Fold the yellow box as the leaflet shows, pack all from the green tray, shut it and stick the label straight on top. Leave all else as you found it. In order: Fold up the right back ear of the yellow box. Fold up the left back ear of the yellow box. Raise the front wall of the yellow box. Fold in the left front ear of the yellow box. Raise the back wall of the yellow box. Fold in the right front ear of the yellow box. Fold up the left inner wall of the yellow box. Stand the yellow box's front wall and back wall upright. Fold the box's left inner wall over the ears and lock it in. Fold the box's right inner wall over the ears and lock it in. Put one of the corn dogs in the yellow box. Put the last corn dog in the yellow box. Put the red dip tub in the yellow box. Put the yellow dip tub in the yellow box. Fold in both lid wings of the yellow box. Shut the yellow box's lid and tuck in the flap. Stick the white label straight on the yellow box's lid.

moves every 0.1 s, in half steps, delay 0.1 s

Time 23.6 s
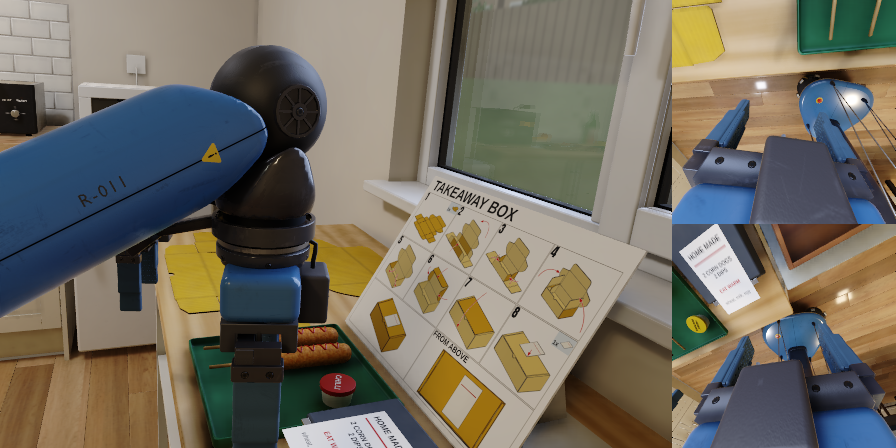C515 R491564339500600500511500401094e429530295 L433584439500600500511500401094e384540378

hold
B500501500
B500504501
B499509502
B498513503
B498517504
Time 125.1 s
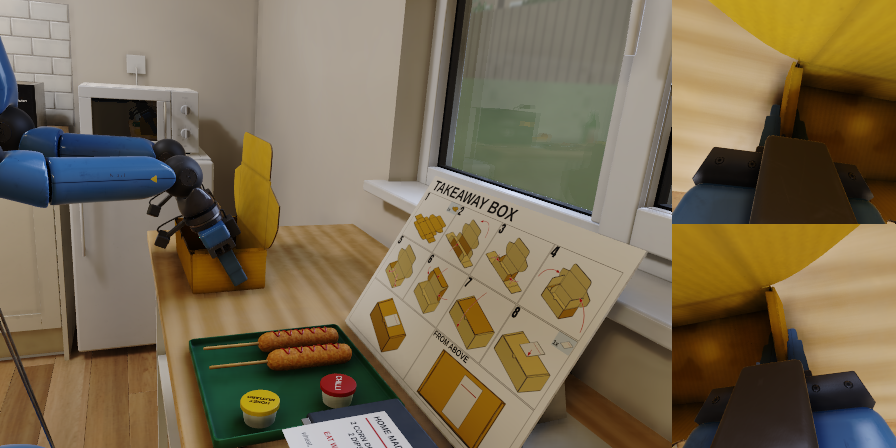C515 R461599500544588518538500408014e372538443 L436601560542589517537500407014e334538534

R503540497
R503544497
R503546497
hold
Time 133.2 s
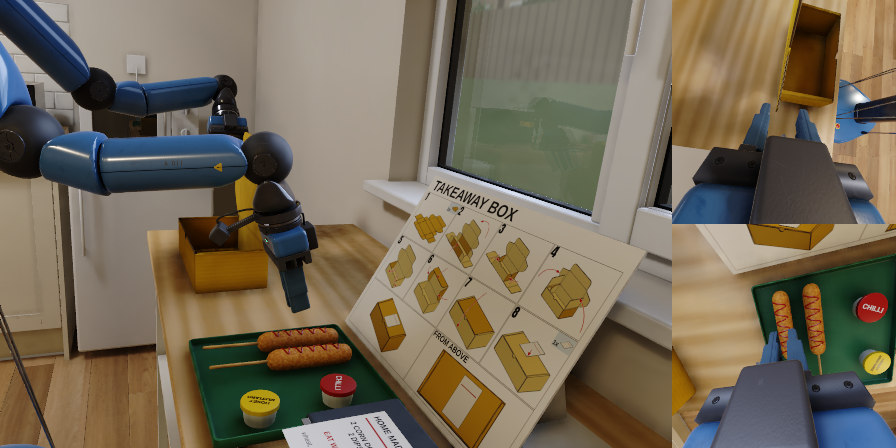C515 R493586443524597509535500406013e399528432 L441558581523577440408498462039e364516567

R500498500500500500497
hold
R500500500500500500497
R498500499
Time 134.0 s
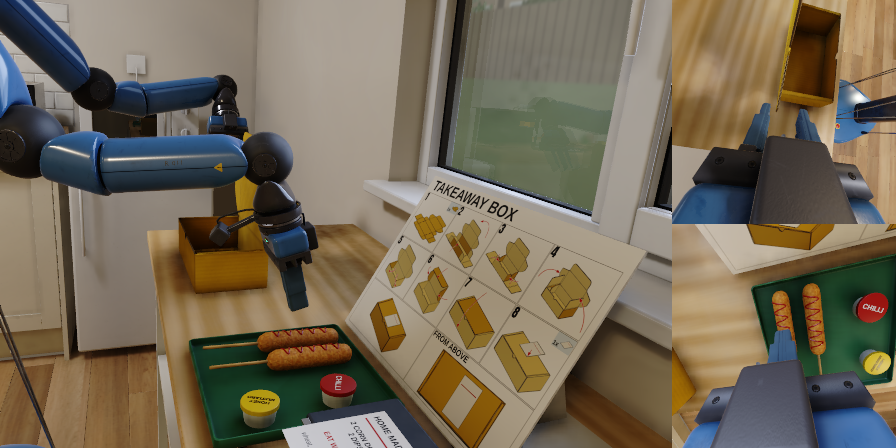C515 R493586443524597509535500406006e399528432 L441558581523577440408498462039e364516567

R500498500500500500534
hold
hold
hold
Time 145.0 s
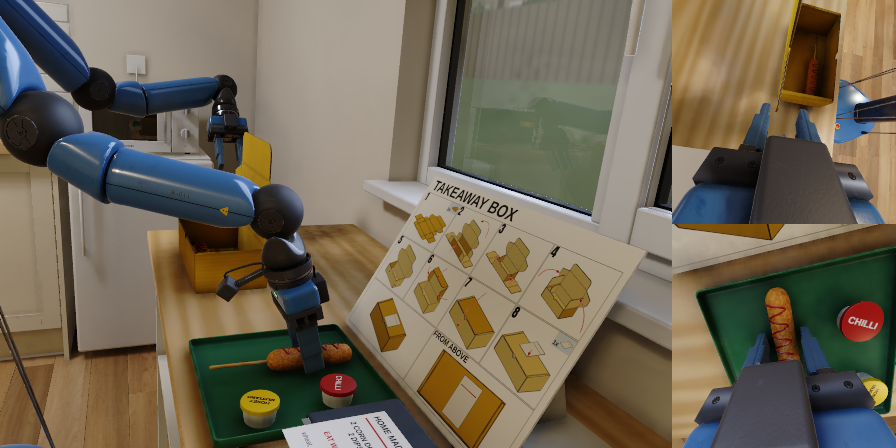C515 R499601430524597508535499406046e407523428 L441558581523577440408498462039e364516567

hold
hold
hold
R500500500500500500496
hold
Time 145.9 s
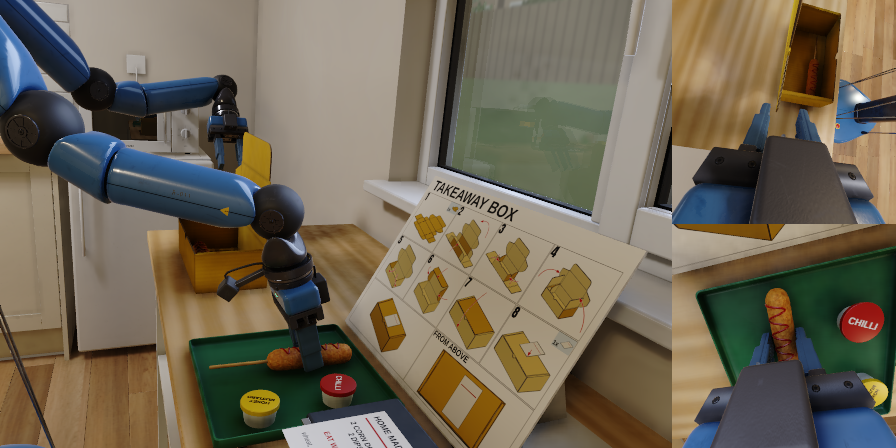C515 R499601430524597508535499406031e408523428 L441558581523577440408498462039e364516567

R500500500501500498496
hold
R500500500500500500500
R500488500
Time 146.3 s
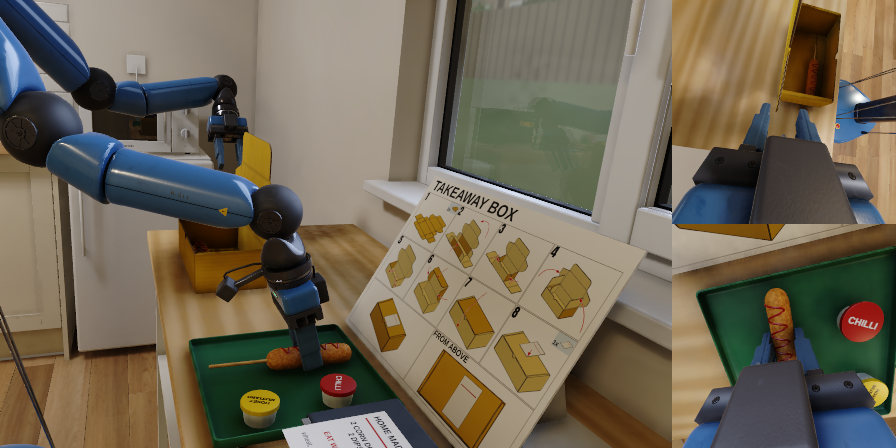C515 R499601430525596509535499406030e407523428 L441558581523577440408498462039e364516567

R500468500
R500444500
R498422499
R498430499
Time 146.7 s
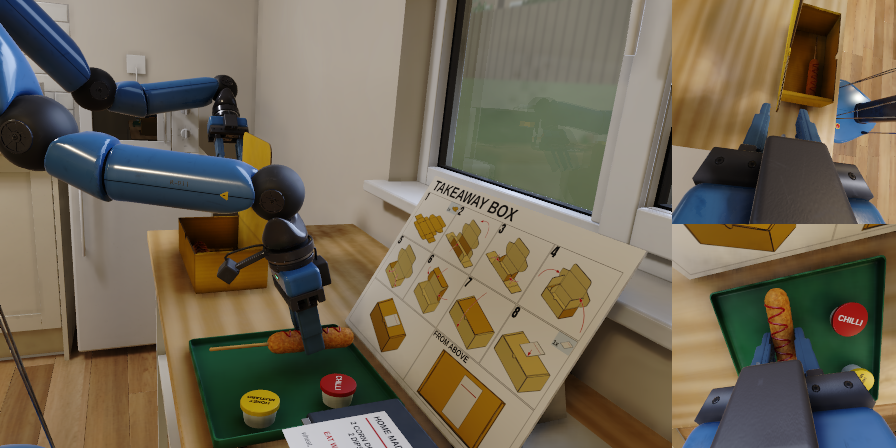C515 R499593430525597508535499406030e405524428 L441558581523577440408498462039e364516567

R498466499
hold
hold
R502500501
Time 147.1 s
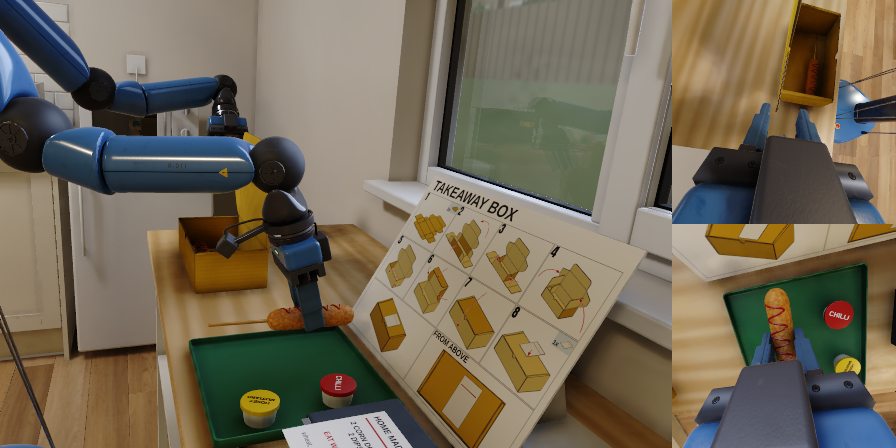C515 R498586430525597508535499406030e404525428 L441558581523577440408498462039e364516567

hold
R484492524500514500500
R457484563500538500500
R435480591500554500500
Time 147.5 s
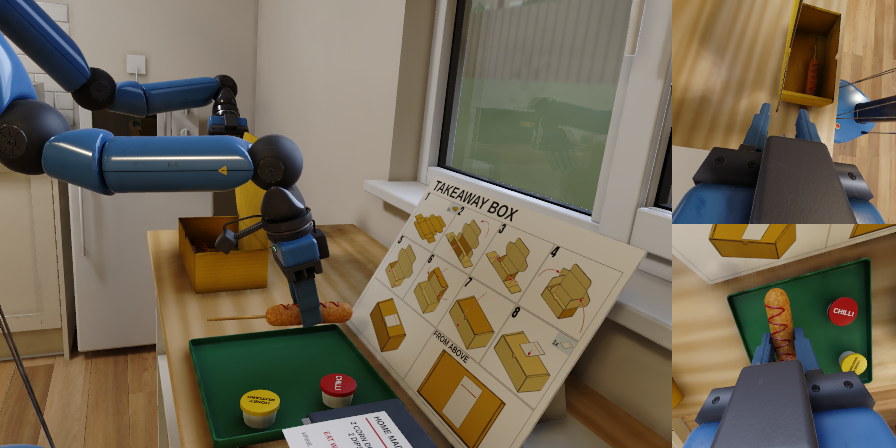C515 R496585434525597507527499404030e403526429 L441558580523577440408498462039e364516567

R429478599500560500500
R431480600500560500500
R431480600500560500500
R434482599502560501500
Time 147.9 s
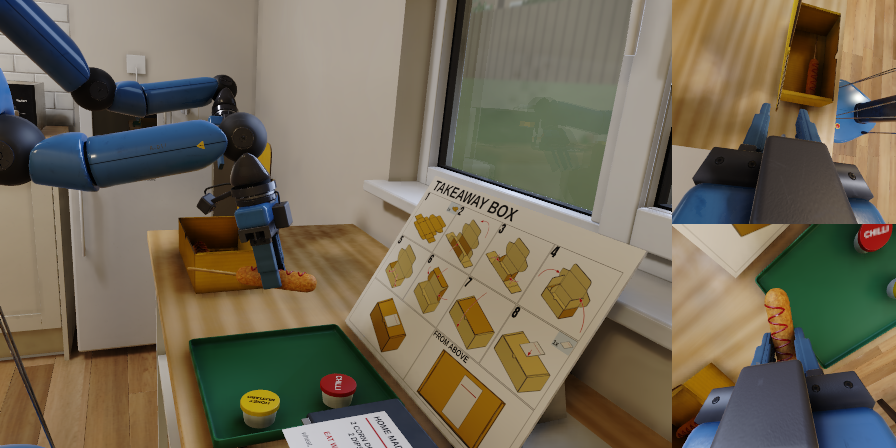C515 R481580456526596495483499401030e390532438 L441558581523577440408498462039e364516567

R435484601502560501500
R438486605500556500500
R443488609500554500500
R449492611502550501500
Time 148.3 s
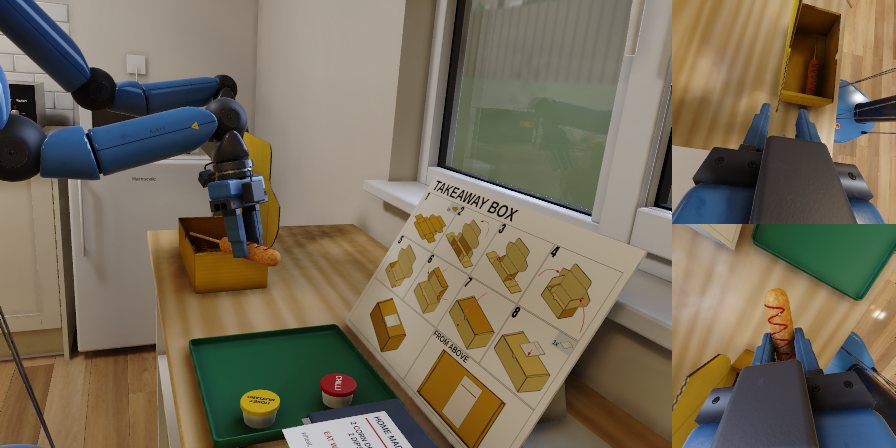C515 R467577478522596484443499418030e386533447 L441558580523577440408498462039e364516567

R454496613502548501500
R458500615500546500500
R457500616500546500500
R462516603503540499500
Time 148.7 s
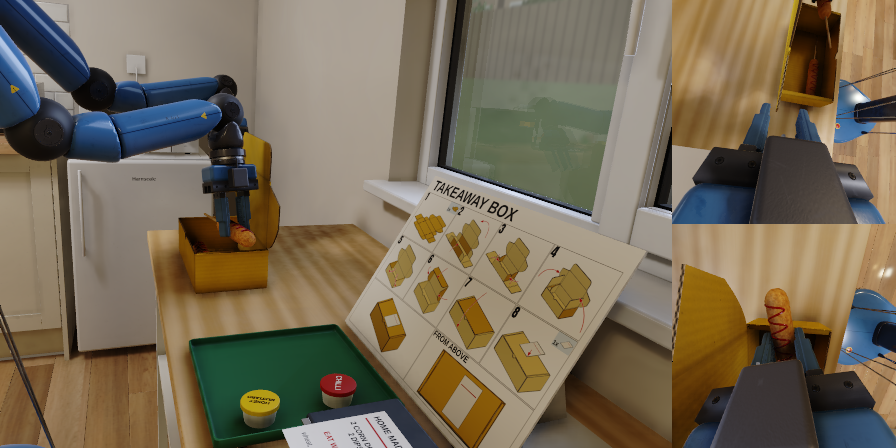C515 R457577504515596477417499444030e389527461 L441558581523577440408498462039e364516567

R470546578503530499500
R482574547503520499500
R493592519
R501594503
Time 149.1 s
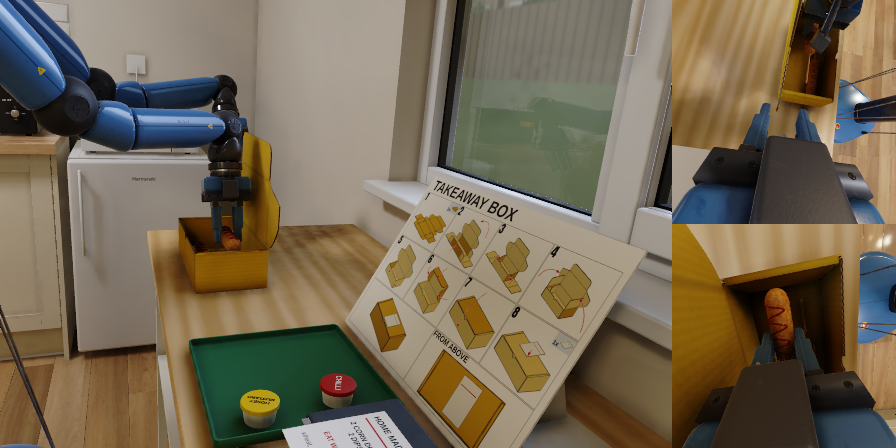C515 R451589519510596475408500462030e393519474 L441558581523577440408498462039e364516567

R503568497
R501536496502500501510
R501516498
hold
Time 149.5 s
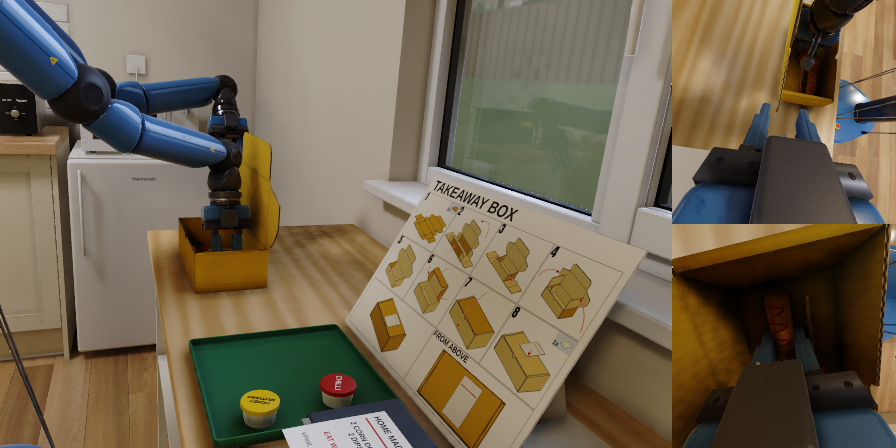C515 R451602519510596475407500462031e396514478 L441558581523577440408498462039e364516567

hold
hold
hold
R500462500
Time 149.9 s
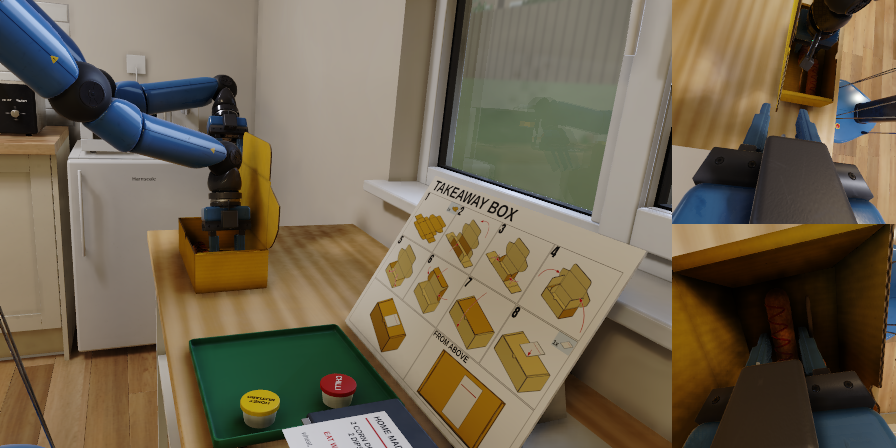C515 R451602519510597476407500462040e397513478 L441558581523577440408498462039e364516567

R500424500
R501410492500498500503
R511412466498492499500
R523420436496484499511
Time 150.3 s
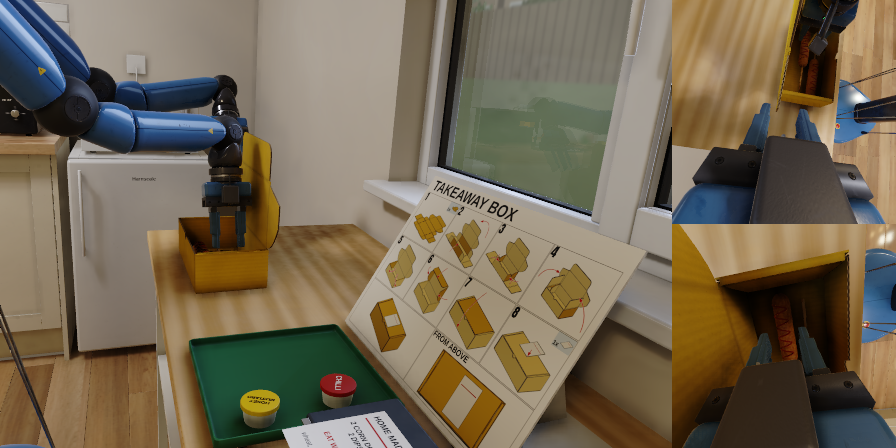C515 R452586517511597476408500461040e393519473 L441558581523577440408498462039e364516567

R534452406496474499500
R543484384497466497506
R547500372495464496500
R551502374494466498500
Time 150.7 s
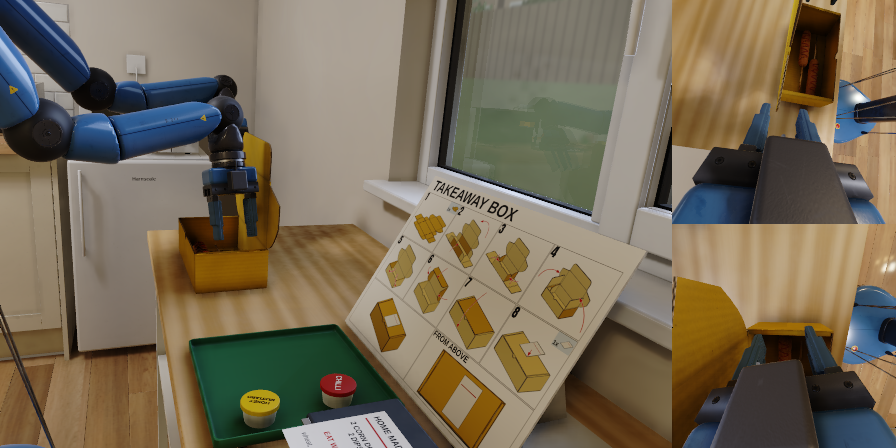C515 R460578496518596477418501442057e389528460 L441558581523577440408498462039e364516568

R555502380496472499500
R558504383496478499500
R564508385497482497500
R567510387497484497503
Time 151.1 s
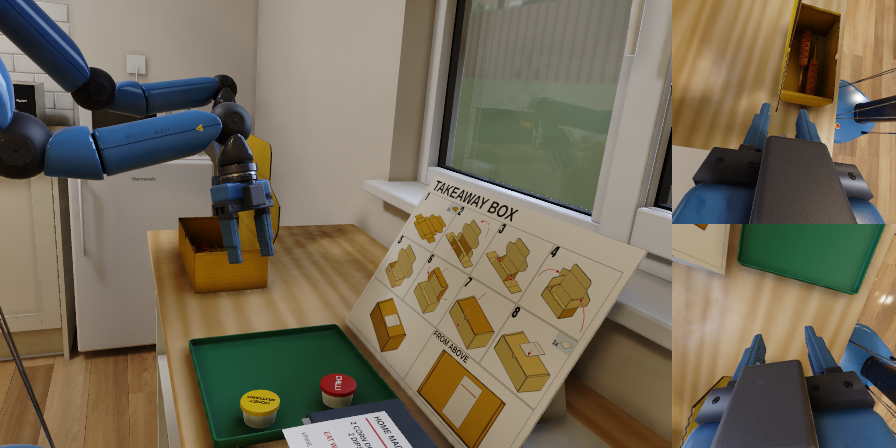C515 R472579469523595479432501427057e387532447 L441558581523577440408498462039e364516567

R569508387498486499500
R569508387498486499500
R569508387499486497500
R569508389499486497500
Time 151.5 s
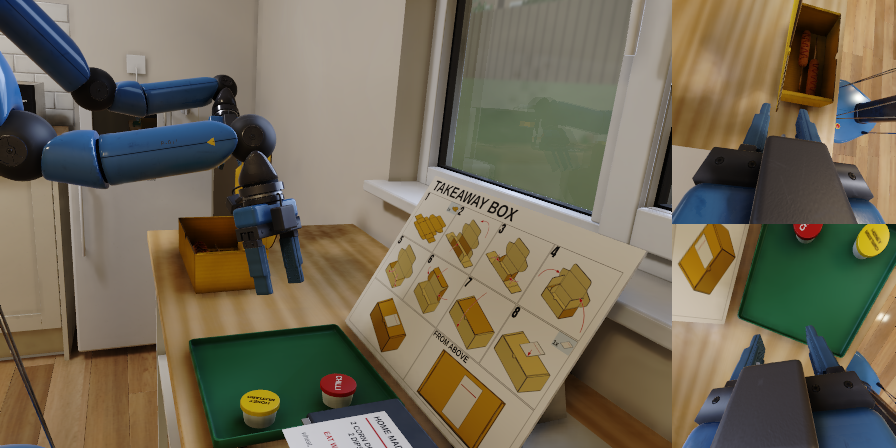C515 R487581444526595481441500420060e393531439 L441558581523577440408498462039e364516567

R569508389497486497500
R569508389497486497500
R569508387498486499500
R564506396498488499500
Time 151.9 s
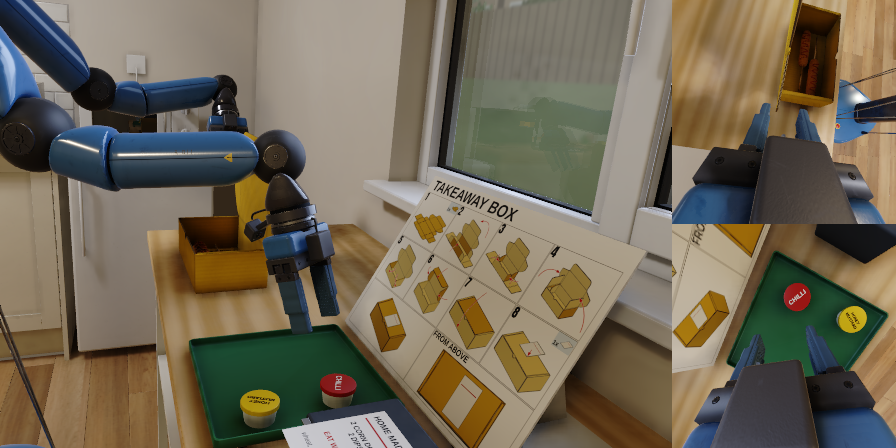C515 R503583420529594483450500414060e404525431 L441558581523577440408498462039e364516567

R538502435
R512500481501498498500
hold
hold
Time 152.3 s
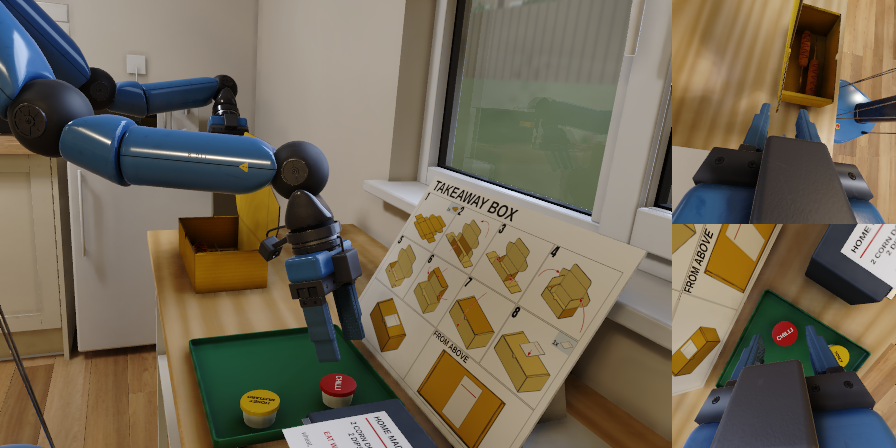C515 R510584408531594484454500411060e412519424 L441558580523577440408498462039e364516567

hold
hold
hold
R502502501
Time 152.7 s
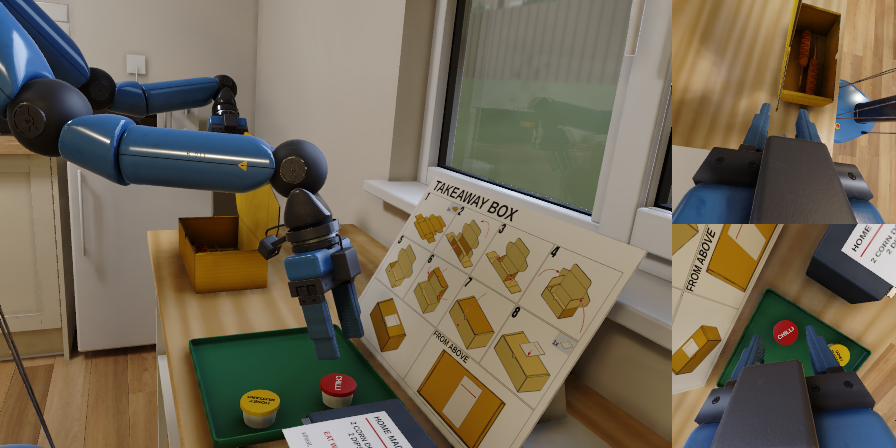C515 R510584408531594484454500411060e412519424 L441558581523577440408498462039e364516567

hold
hold
hold
R500524500
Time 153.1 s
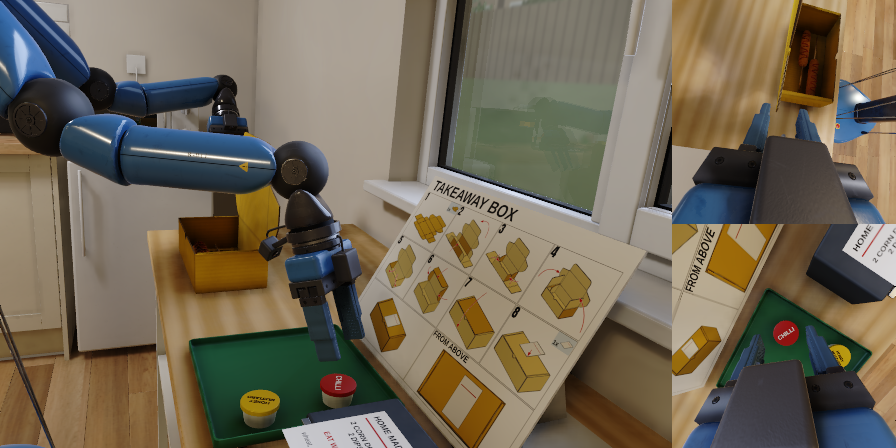C515 R510584409531594484454500411060e413519425 L441558581523577440408498462039e364516567

R499552502
R497564501
R500560500
R500544500
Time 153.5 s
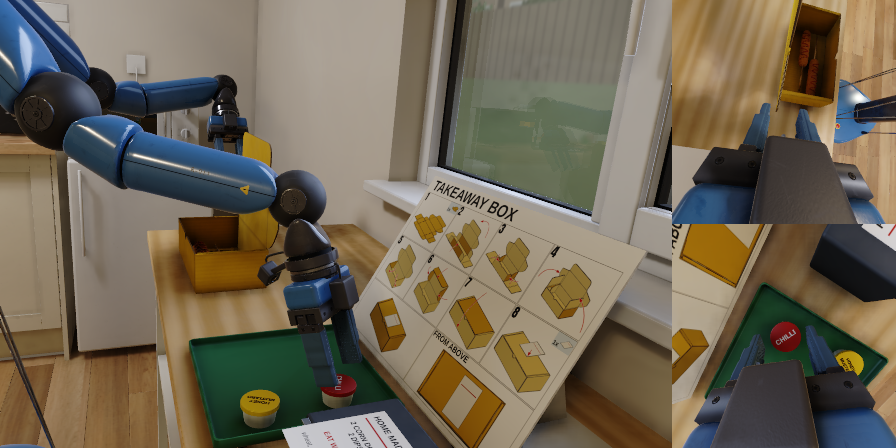C515 R510595409531594484453500411060e415517424 L441558581523577440408498462039e364516567

R500524500500500500500
hold
R497502501
hold
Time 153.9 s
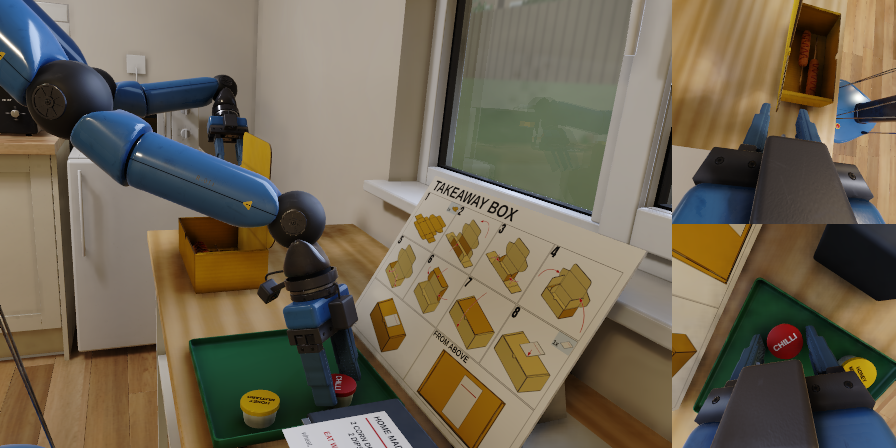C515 R510600409531594484453500411060e419513424 L441558581523577440408498462039e364516567

R500500500500500500496
hold
hold
R500498500500500500496
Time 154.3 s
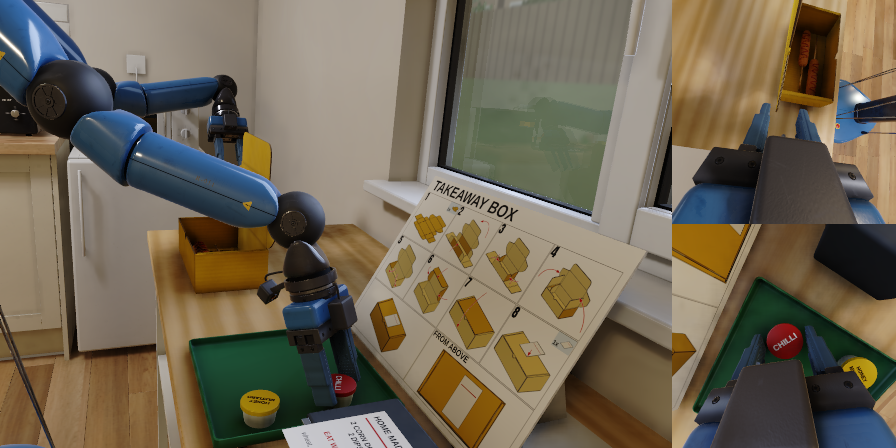C515 R510600409530594484453500411056e419513424 L441558581523577440408498462039e364516567

R500498500500500500496
R498498499500500500496
R498498499500500500496
R500500500500500500496
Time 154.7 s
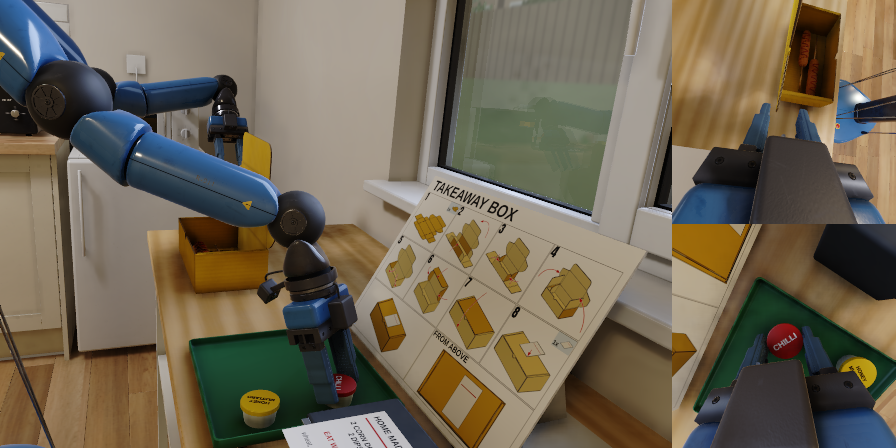C515 R510600409530594484453500411048e419513424 L441558581523577440408498462039e364516567

R500500500500500500496
hold
R500496500500500500496
R500480500
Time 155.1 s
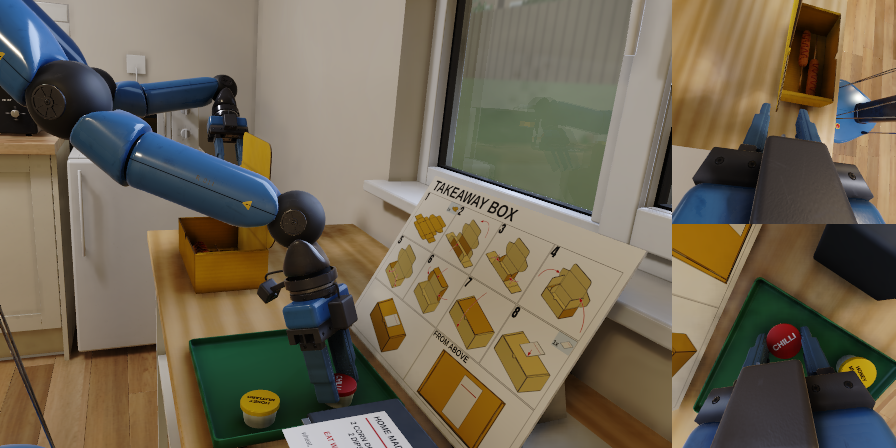C515 R510600409530594484453500412046e419513424 L441558581523577440408498462039e364516567

R498456499
R498432499500500500506
R500422500
R499448502
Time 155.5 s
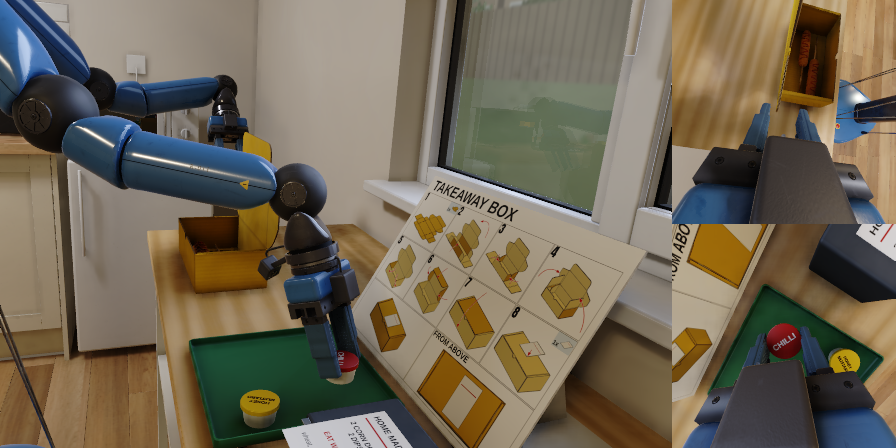C515 R510589409531594484453500411045e414517425 L441558581523577440408498462039e364516567

R500482500
hold
hold
hold
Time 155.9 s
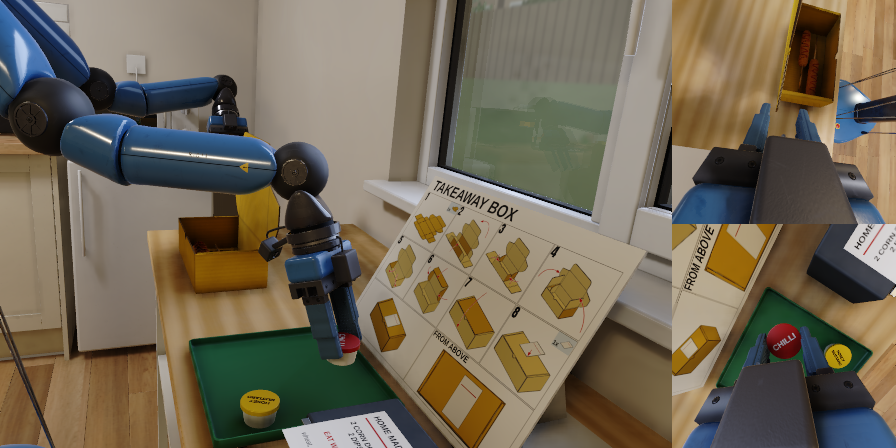C515 R510585409530594484453500411045e413519425 L441558581523577440408498462039e364516567

hold
hold
R498496499
hold
hold
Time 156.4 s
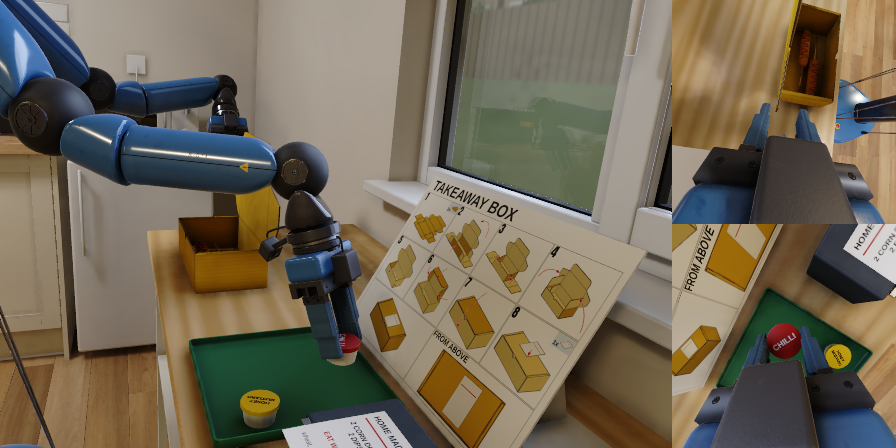C515 R510584409530594484453500411045e413519425 L441558581523577440408498462039e364516567

hold
R472494545500490500500
R444486590500478500500
R432484609500474500500
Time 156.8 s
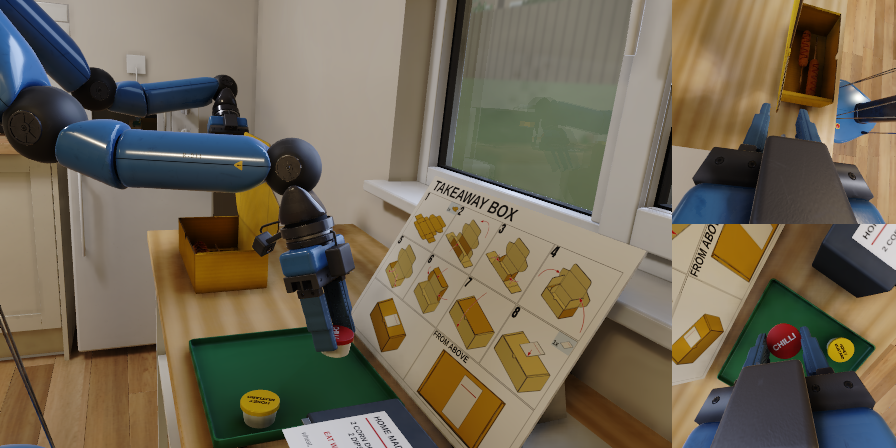C515 R506584415531594486458500409045e410521426 L441558580523577440408498462039e364516567

R432482609500476500500
R432486609499476502500
R435488608501474503500
R435488608502474501500
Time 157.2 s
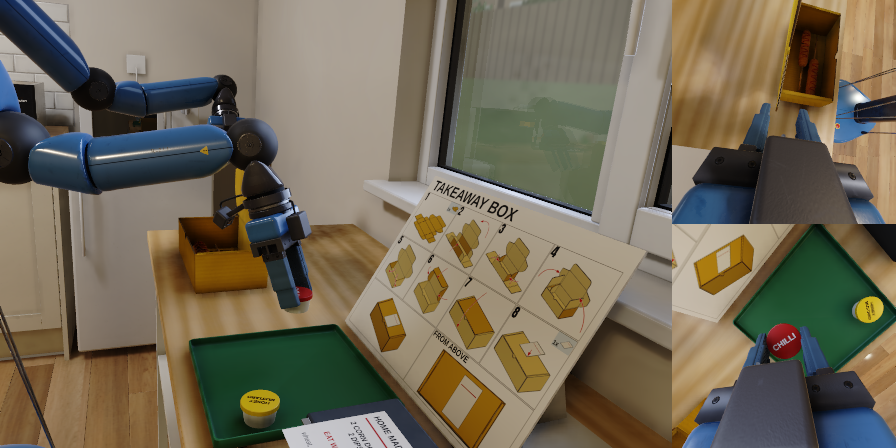C515 R491580439533594491476499403045e394531434 L441558581523577440408498462039e364516568

R435486608502476501500
R434484610500476500500
R434486610500474500500
R436488610502476501500
